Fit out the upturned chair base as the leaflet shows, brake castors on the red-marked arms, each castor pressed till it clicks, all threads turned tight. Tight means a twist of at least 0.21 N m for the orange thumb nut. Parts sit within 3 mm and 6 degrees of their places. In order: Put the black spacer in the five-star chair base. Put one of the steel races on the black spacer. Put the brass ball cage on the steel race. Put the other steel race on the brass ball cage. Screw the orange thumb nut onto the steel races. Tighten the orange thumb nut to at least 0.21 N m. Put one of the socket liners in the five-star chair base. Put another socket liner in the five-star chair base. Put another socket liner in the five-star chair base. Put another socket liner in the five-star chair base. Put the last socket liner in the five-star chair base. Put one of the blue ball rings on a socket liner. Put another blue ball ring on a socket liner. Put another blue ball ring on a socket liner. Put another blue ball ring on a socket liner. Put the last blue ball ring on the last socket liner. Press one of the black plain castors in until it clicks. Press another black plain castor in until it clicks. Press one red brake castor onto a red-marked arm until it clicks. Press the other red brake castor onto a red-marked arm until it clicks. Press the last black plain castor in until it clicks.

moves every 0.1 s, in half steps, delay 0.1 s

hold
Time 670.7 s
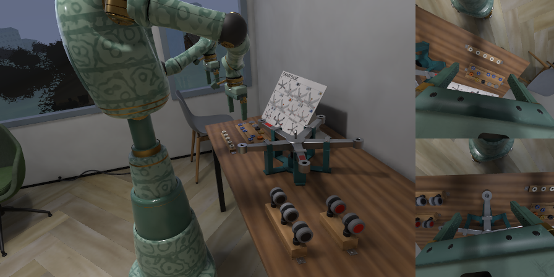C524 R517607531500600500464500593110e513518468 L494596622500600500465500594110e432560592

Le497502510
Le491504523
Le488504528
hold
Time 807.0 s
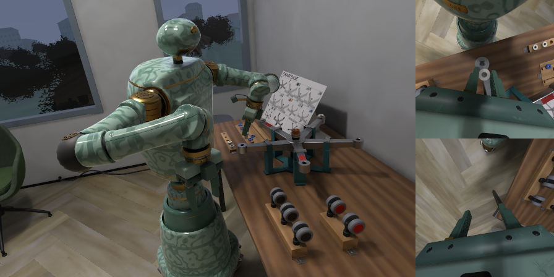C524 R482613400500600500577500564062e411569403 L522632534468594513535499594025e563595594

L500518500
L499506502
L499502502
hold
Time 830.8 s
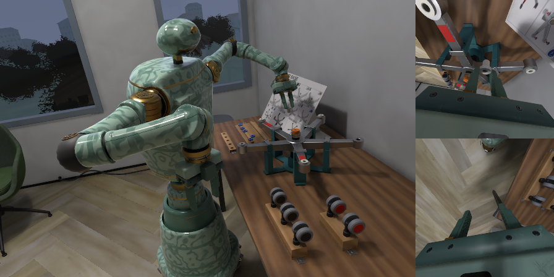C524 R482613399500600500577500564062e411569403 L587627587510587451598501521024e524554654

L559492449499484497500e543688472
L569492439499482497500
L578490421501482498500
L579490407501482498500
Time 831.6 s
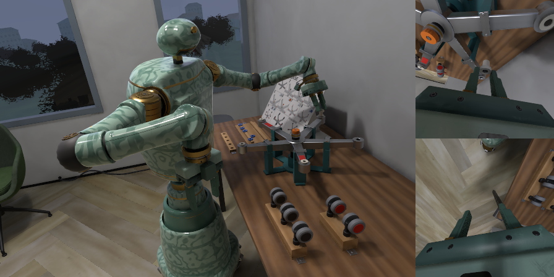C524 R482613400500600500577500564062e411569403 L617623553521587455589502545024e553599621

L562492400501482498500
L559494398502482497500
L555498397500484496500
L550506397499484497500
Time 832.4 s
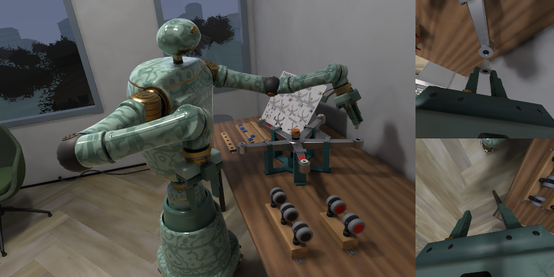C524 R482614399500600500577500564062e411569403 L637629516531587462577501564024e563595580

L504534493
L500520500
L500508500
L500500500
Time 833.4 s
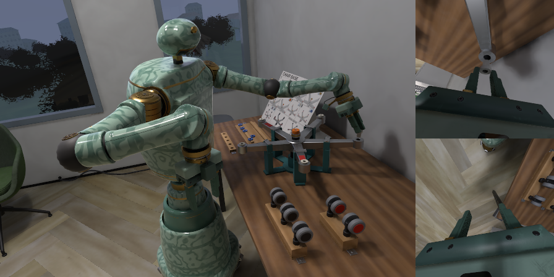C524 R482613400500600500577500564062e411569403 L637635515532587461577500564024e562597579

L499510502
L499510502
L500512500
L500512500
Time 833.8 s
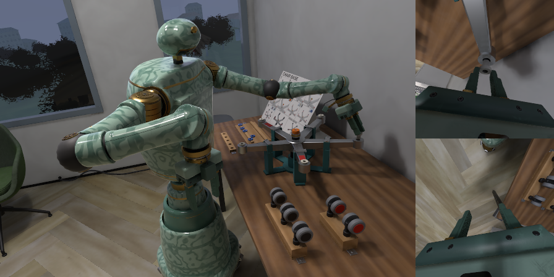C524 R482613400500600500577500564062e411569403 L637637515532587461577500564024e562598579

L498510499
L497512501
L499512502
L500510500
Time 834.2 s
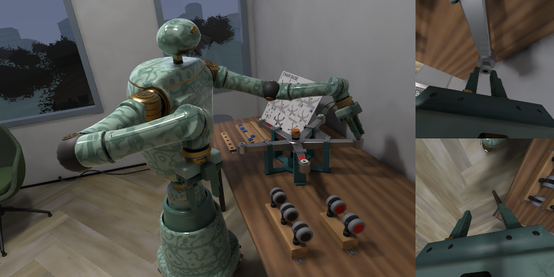C524 R482613400500600500577500564062e411569403 L637640515532587461577500564024e561599579

L500510500
L500510500
L500508500
hold
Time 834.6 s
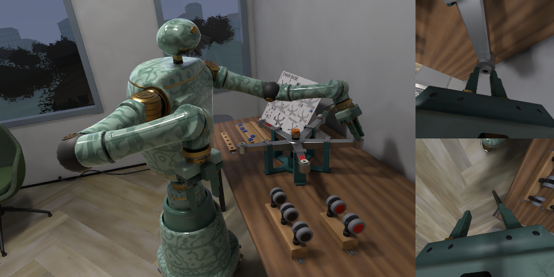C524 R482613400500600500577500564062e411569403 L637642515532587461577500564024e561600579

hold
L499500502
hold
hold
L498500499500500500513
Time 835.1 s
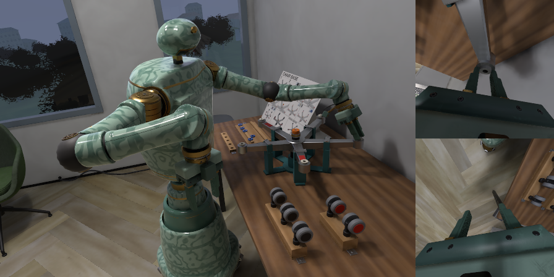C524 R482613400500600500577500564062e411569403 L637642515532587461577500564025e561600579

hold
hold
hold
L499492502
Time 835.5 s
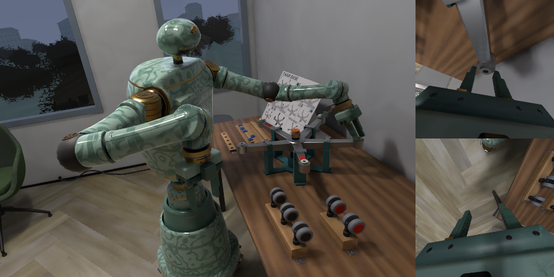C524 R482613400500600500577500564062e411569403 L637642515532587461577500564038e561600579

L499478502
L496462511500502500500
L488452532500504500500
L477454558500506500500
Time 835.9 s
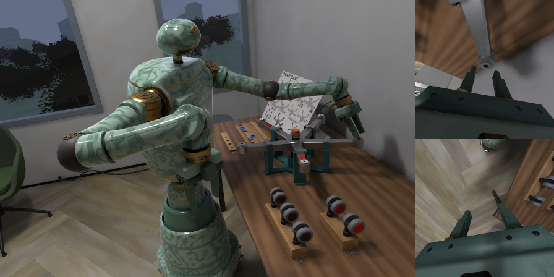C524 R482613399500600500577500564062e411569403 L636636518531587461578500563038e562599583

L465464582500508500500
L457476595500510500500
L454484600500510500500
L451492601502510501500
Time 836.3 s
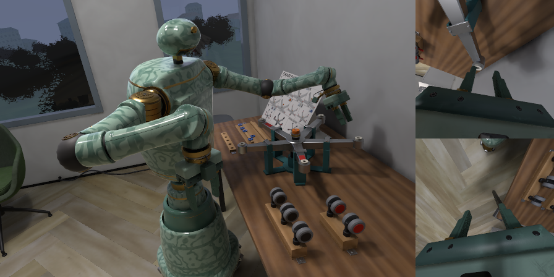C524 R482613400500600500577500564062e411569403 L629630534530586459581499559038e560601598

L447498599501510503500
L445502600501510503503
L443506599499510502500
L441510598499510502500
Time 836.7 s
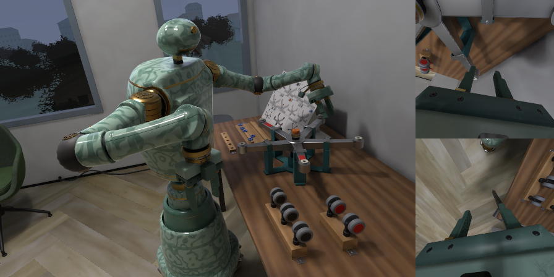C524 R482613400500600500577500564062e411569403 L619630554527586458585499553041e552602620

L439512594499510502500
L437514593502510501500
L433514593502510501500
L431514587499510502500
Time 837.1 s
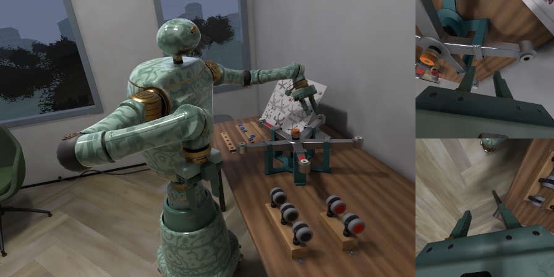C524 R482613400500600500577500564062e411569403 L607632574524586456588499548041e539595641

L432512574499512502500
L433512565501512503500e462310528
L429510567502510501500e464340506
L427510580500508500500e448388506
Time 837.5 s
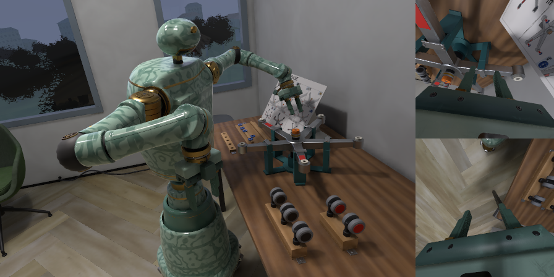C524 R482613400500600500577500564062e411569403 L593635589520587455591500541041e528565654

L419516580500508500500
L415520575500508500503
L412526569499510502500
L411532563499510502500
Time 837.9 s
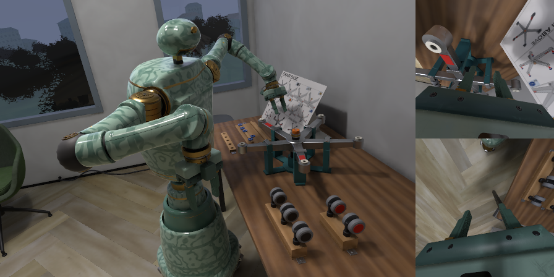C524 R482613400500600500577500564062e411570403 L576638605518587453593499536044e516547656

L410540556500510500500
L412548550502510501500
L415556545502510501500e456520515
L416564538500510500500
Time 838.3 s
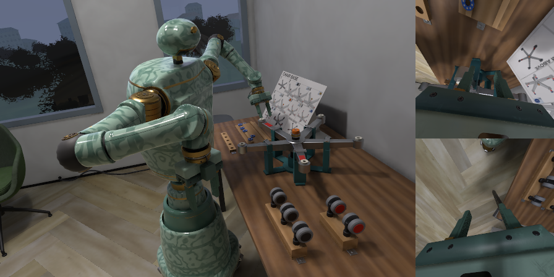C524 R482613400500600500577500564062e411569403 L558647617515587452596500529044e505546659

L421572534500510500500
L427576528502508501500e476544513
L444576520502506501500
L462572512502506501500
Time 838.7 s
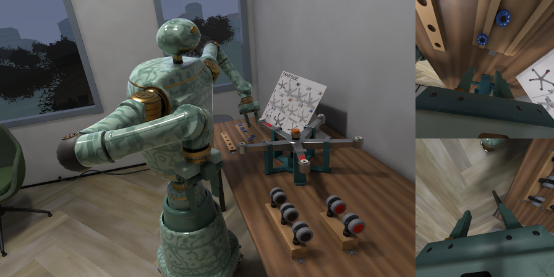C524 R482613400500600500577500564062e411569403 L541664624512586451597499523044e497556663

L480558507
L493540503
L499522502
hold
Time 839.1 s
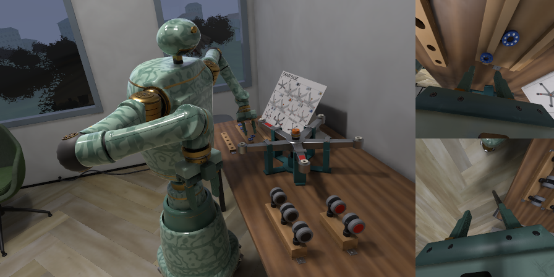C524 R482613400500600500577500564062e411569403 L538674625511587451598500521044e499562663

hold
hold
hold
L496516502
L495532504
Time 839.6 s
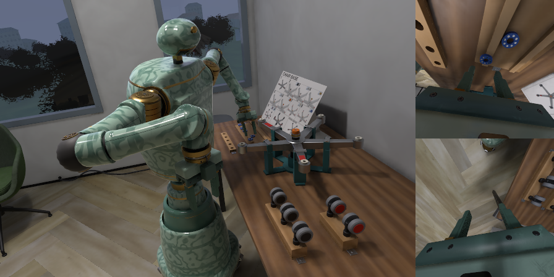C524 R482613400500600500577500564062e411569403 L538674625511587452598500521044e500563663

L498536503498500499500
L499530502
L500518500
L500508500
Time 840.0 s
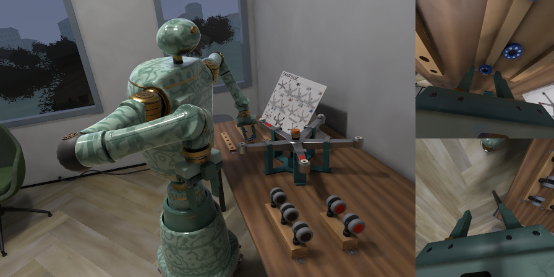C524 R482613400500600500577500564062e411569403 L538681625511586451598500521044e502568663

hold
hold
L497500501500500500460
L500500500500500500460
